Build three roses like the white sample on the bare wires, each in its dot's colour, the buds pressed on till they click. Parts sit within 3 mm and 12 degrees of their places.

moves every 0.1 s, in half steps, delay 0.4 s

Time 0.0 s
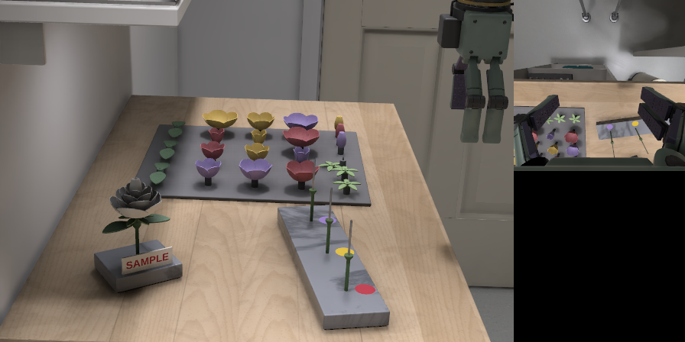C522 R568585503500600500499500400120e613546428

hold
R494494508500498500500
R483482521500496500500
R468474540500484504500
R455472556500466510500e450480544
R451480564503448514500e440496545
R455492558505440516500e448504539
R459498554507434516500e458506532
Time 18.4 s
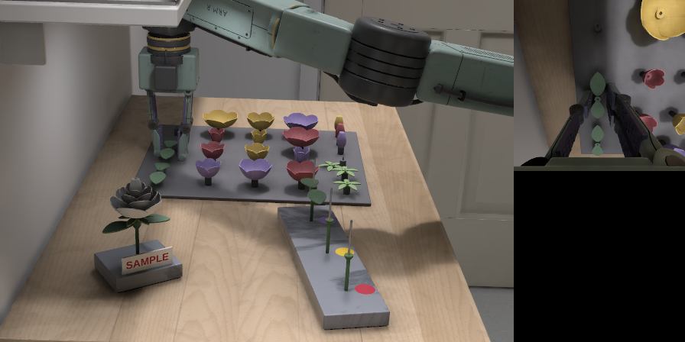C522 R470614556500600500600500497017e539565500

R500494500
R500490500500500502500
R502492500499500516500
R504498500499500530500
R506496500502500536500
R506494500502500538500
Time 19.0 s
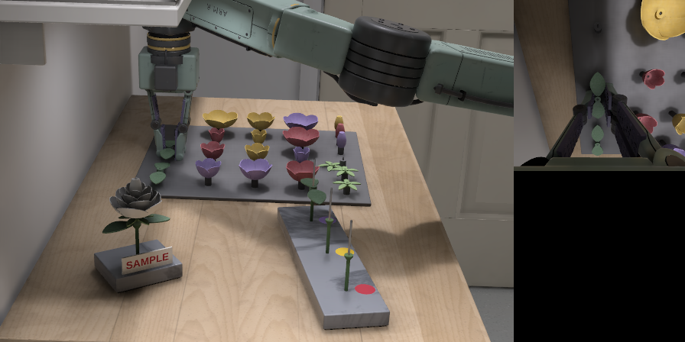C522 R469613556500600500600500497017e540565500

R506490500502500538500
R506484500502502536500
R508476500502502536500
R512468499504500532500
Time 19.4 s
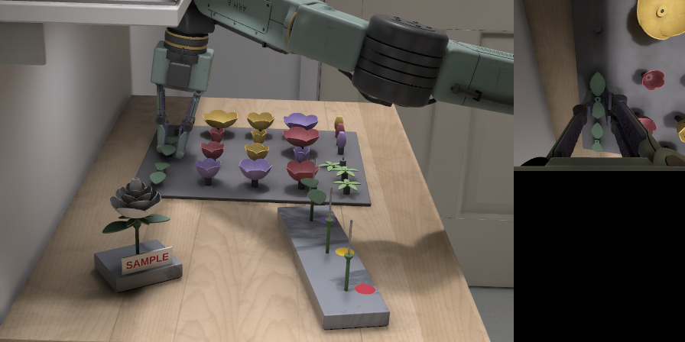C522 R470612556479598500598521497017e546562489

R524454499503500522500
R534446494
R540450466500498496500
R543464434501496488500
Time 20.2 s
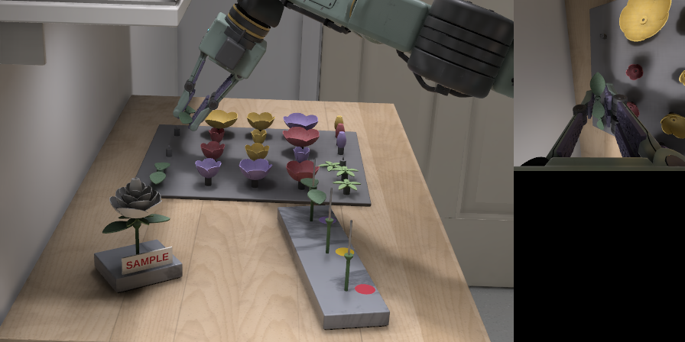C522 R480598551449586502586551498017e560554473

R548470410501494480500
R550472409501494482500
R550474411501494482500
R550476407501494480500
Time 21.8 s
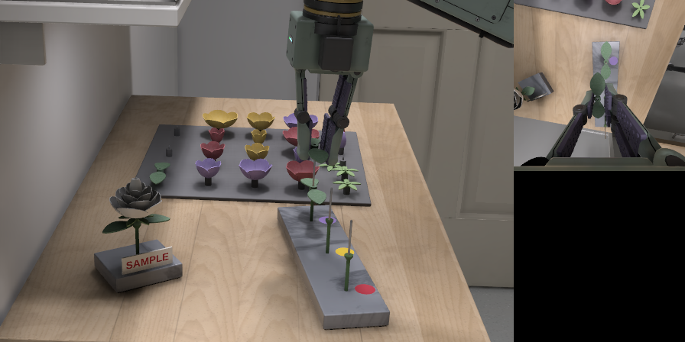C522 R521586477496600500599503515017e604554447

hold
hold
R500504500
R498508500
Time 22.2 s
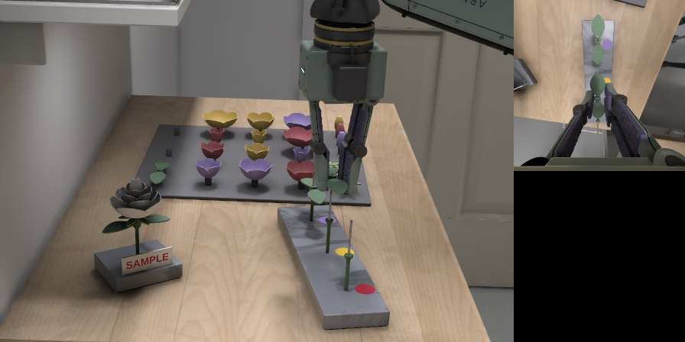C522 R524591472500600500599500516017e607555446

R498510500
R500508500
R500508500
R500510500
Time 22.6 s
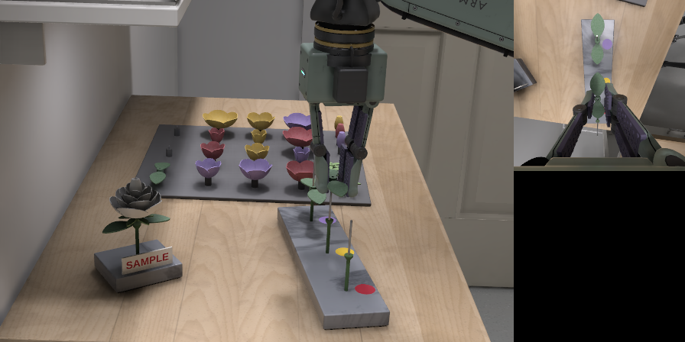C522 R524592472500600500599500516017e607555446

R500516500
R500522500
R500526500
R500526500
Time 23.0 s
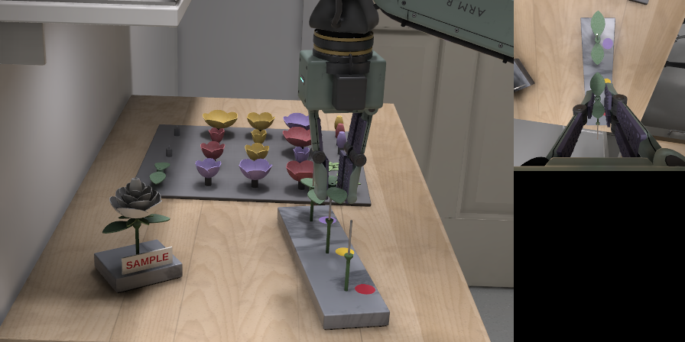C522 R524594472500600500599500516017e607556446

R500526500
R500524500
R500518500
R500508500
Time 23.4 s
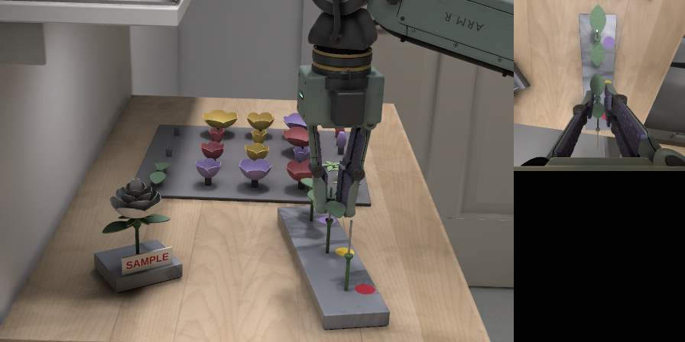C522 R524599472500600500599500516017e607559445

hold
hold
R500500500500500500519
hold
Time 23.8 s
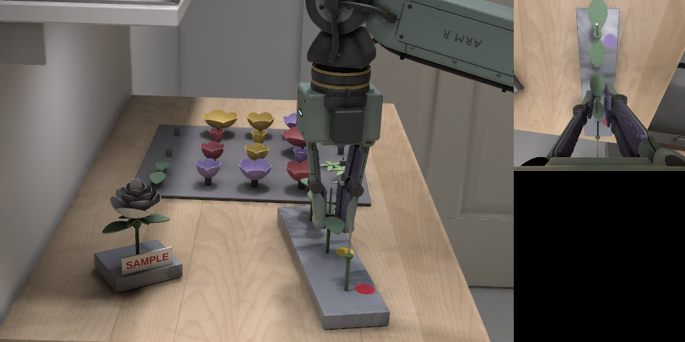C522 R524603472500600500599500516017e607561444

hold
hold
hold
hold
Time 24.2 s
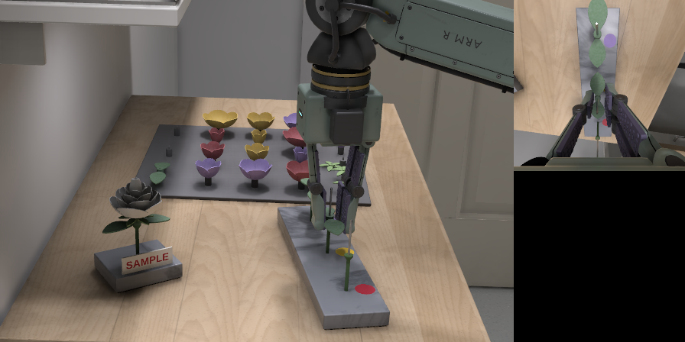C522 R524603472500600500599500516024e607561444

R500496500
R500472500
R500442500
R494416508500500502500
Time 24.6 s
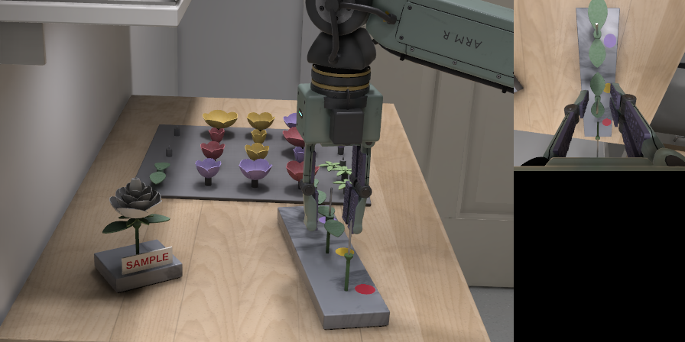C522 R524603472500600500599500516036e607561444

R485410519500502506500
R464436548501504512500
R443468573499508518500
R432494587499508522500
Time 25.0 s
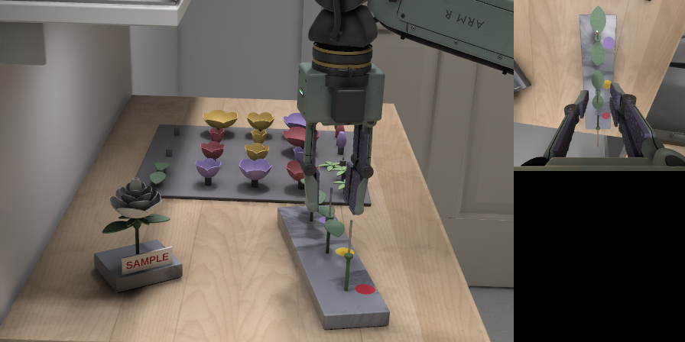C522 R523592472500600500599500516036e606556446

R430502591499508524500
R432510589499508526500
R432516587501508526500
R432522587501508524500
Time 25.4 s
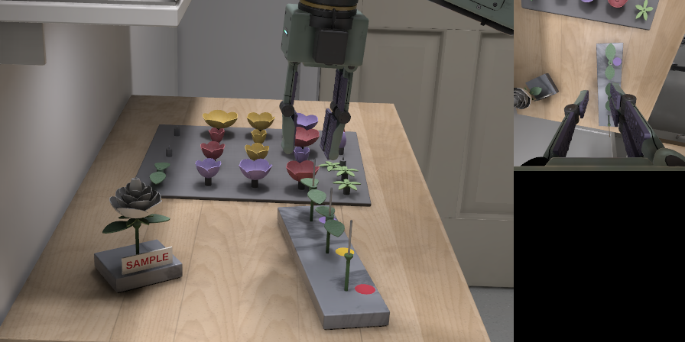C522 R513583485488599500599512512036e598551450

R432528587499508524500
R434534587499508524500
R436538585499508524500
R438538581497508524500
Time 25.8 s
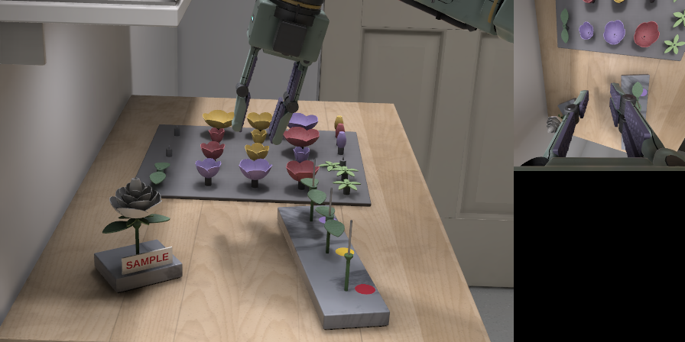C522 R499586504471596501596529506036e587552454

R438540579497508524500
R443542563499506518500
R450546542501504512500
R459546522500502508500
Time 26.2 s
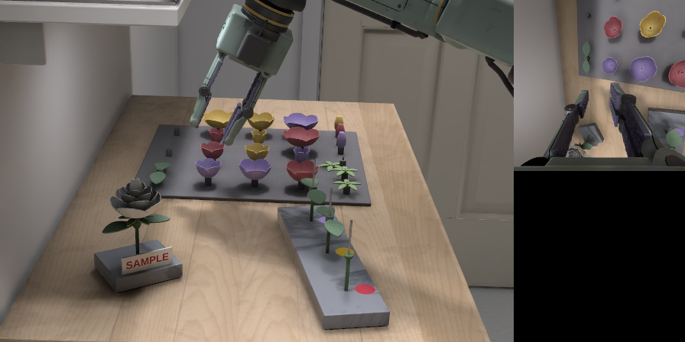C522 R485593522456590501590544500036e576554459

R470540507
R484526501
R494510500
hold
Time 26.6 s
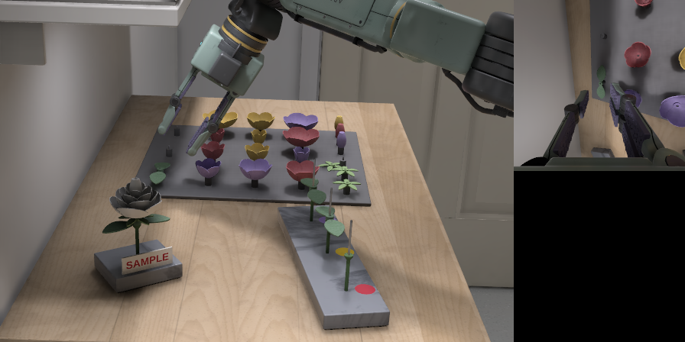C522 R474602532448585502585552497036e567557464

hold
hold
hold
R490518500499500488500
R480532501499500476500
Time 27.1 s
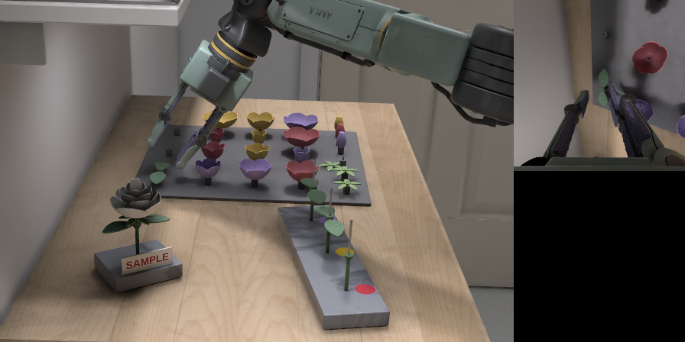C522 R472605532447585502585553497036e566559465

R480534501499500472500
R488524501499500472500
R496514500499500470500
R498510500498500468500
R500508500498500468500
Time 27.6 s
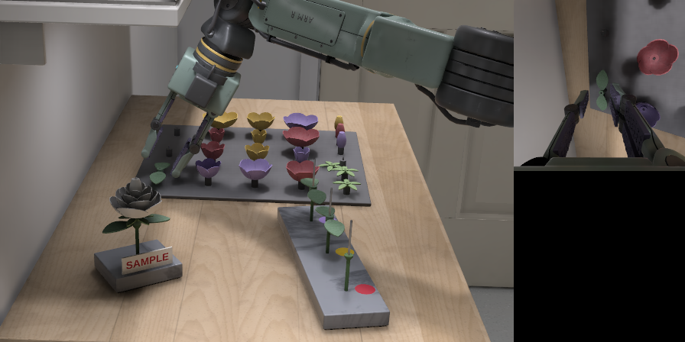C522 R469610532459591502591541497036e560561469

R502508500498500468500
R500508500498500468500
R498508500499500472500
R500504500497500484500
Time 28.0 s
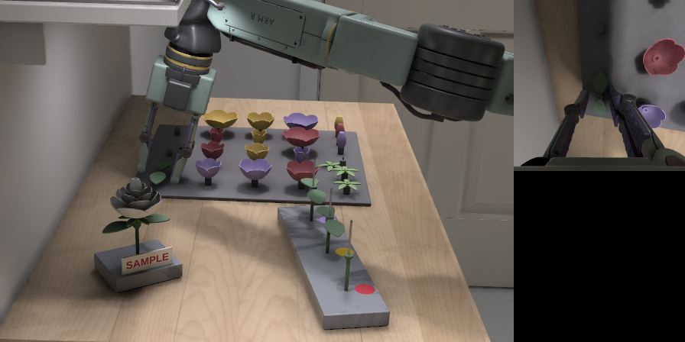C522 R468613532481598501598519497036e552562478

hold
hold
hold
hold
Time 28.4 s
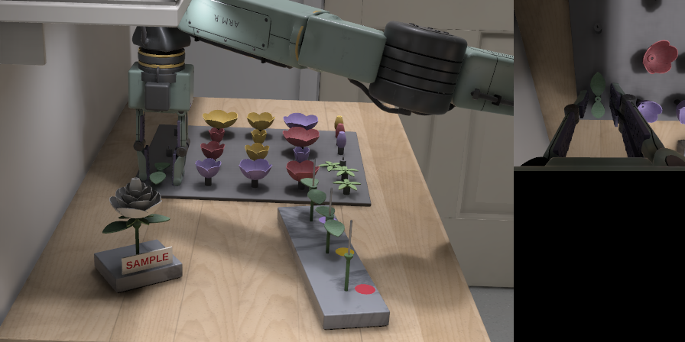C522 R468614532500600500600500496036e546563487

R500500500500500500480
hold
hold
hold
hold
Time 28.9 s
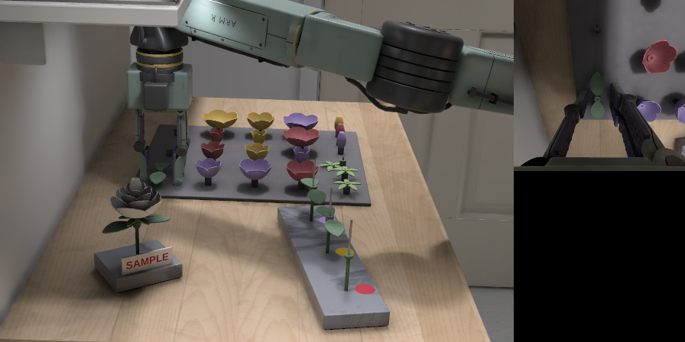C522 R469614532500600500600500496035e546563487

hold
hold
hold
R500494500
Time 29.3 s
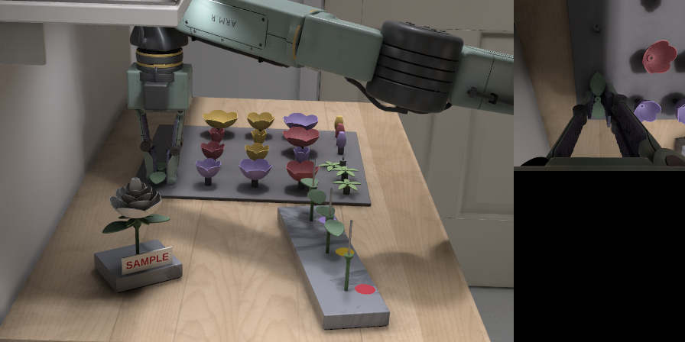C522 R469614532500600500600500496017e546563487

R500490500500500504500
R500492500501500516500
R504498500501500530500
R506498500502500536500
R506494500502500538500
R506488500502500538500
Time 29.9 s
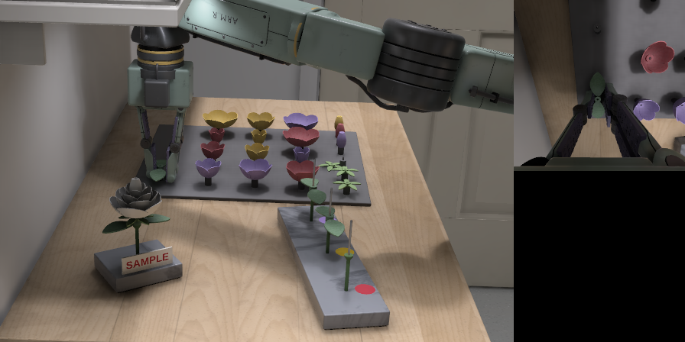C522 R469613532496600500600504496017e547562485

R506484500502500538500
R508478500504500536500
R512470499504500532500
R524456499501500522500
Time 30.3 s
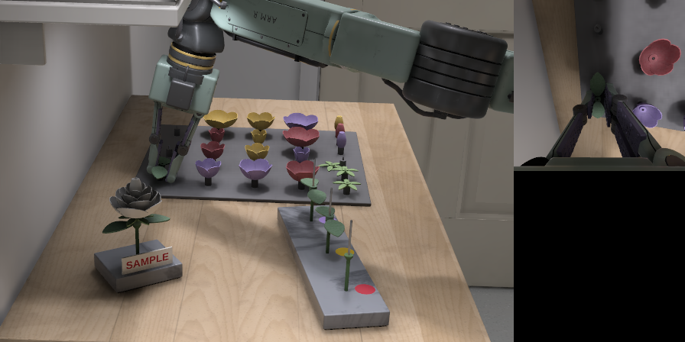C522 R470612532469595500595531497017e557560473

R536444494501500512500
R542448468502498498500
R547460438501496488500
R550466417503496482500
